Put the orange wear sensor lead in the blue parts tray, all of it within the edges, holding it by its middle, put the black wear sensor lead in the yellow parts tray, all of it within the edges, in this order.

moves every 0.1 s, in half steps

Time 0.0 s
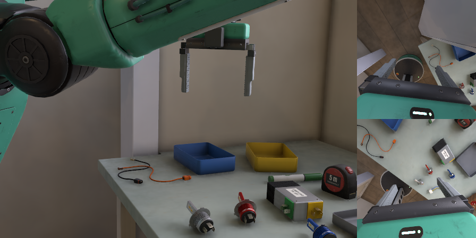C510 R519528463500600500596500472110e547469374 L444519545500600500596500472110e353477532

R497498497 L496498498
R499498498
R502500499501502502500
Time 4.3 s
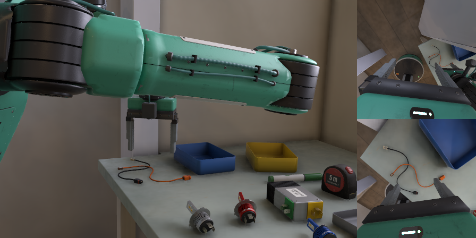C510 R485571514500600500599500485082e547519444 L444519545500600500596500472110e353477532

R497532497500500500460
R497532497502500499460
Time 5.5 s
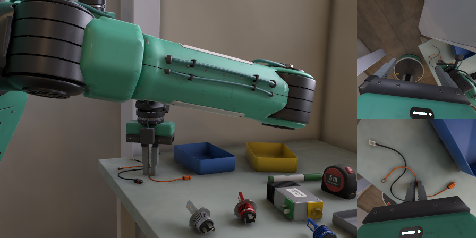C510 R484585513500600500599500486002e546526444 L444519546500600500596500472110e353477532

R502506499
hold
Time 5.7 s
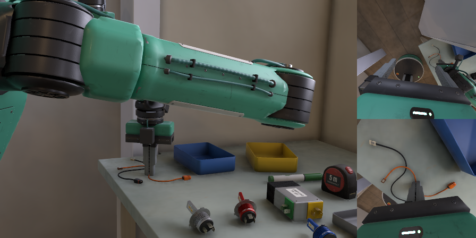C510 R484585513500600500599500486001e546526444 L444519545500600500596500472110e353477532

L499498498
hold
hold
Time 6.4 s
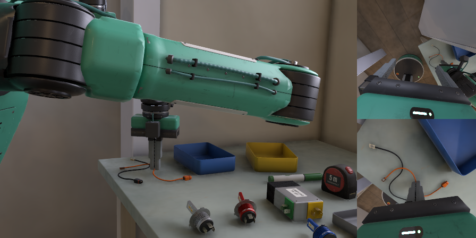C510 R487581513501600500599499486001e548524442 L445519546500600500596500472110e353477532

R537428497500498500500e515462481
R544424499500496500500e514464480
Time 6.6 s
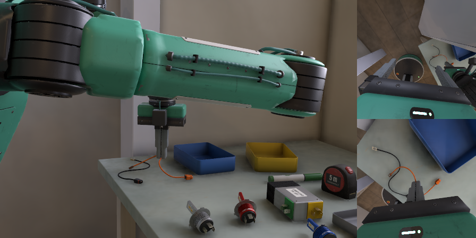C510 R493572513500600500599500487001e549519440 L444519545500600500596500472110e353477532

R550424499500496500500e513468478
R547426499500494500500
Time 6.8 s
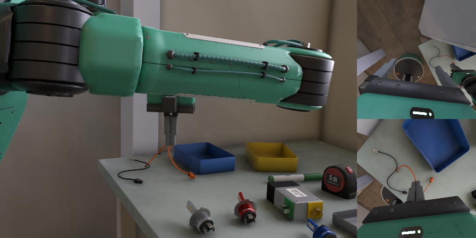C510 R498565513500600500599500489001e551516437 L444519545500600500596500472110e353477532

R538430498500494500500
R530430501500494500500
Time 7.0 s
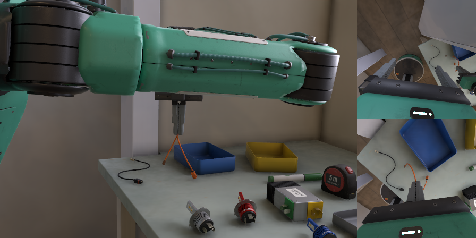C510 R502558513500600501600500491001e552513435 L444519545500600500596500472110e353477532

R524432506500492500500
R522432513500490500500
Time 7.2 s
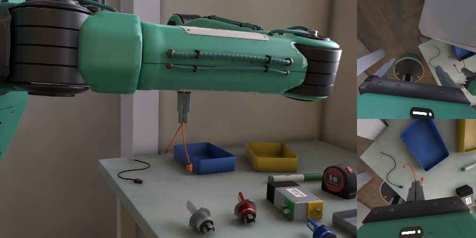C510 R504552514500600501600500493001e552511435 L444519545500600500596500472110e353477532

R524442524499488498500
R530454537500486497500
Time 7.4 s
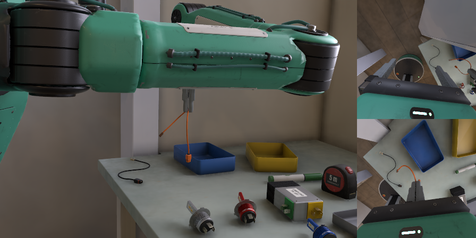C510 R508545517500600500600500499001e552509437 L444519545500600500596500472110e353477532

R540472552502484499500
R552484563500484500500e486486536
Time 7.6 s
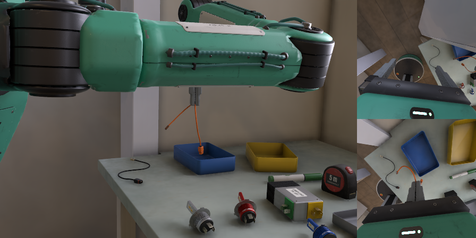C510 R512542524500600500600500505001e551508440 L444519545500600500596500472110e353477532

R553496560500486500500
R546502553502488499500
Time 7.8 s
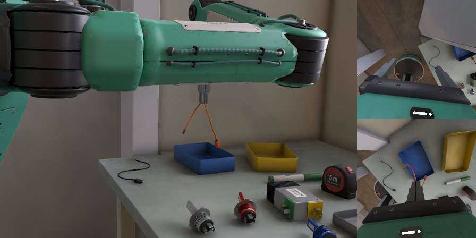C510 R517542529500600500600500509001e549506443 L444519546500600500596500472110e353477532

R535506541502492499500
R525504529500494497500
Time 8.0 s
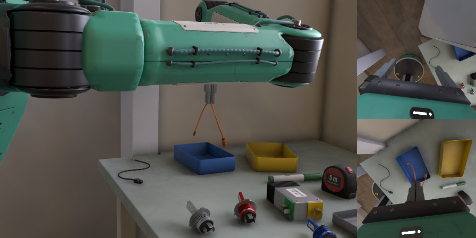C510 R522543534500600500599500512001e548506446 L444519545500600500596500472110e353477532

R510502515
R501498504
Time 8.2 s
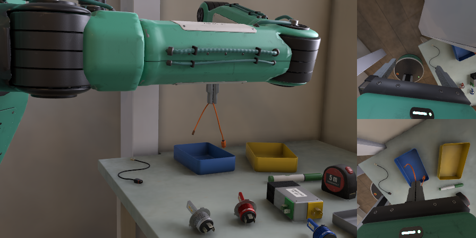C510 R523544536500600500599500514001e547506447 L444519545500600500596500472110e353477532

hold
hold
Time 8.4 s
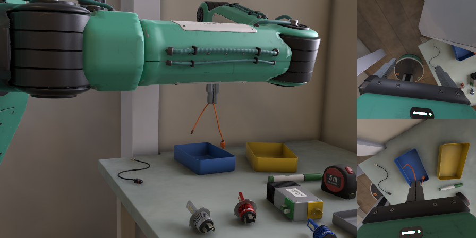C510 R523543536501600500599499514001e547506447 L444519545500600500596500472110e353477532

hold
hold
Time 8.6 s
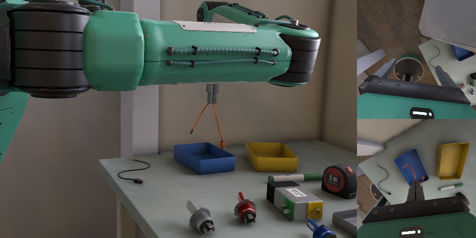C510 R523543536501600500599499514001e547506447 L444519545500600500596500472110e353477532

hold
hold
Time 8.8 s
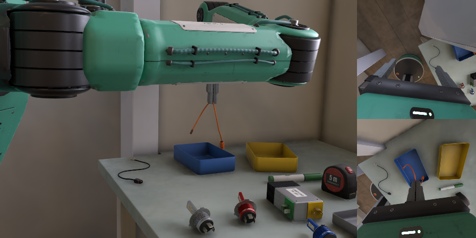C510 R523543536501600500599499514001e547506447 L444519545500600500596500472110e353477532

hold
hold
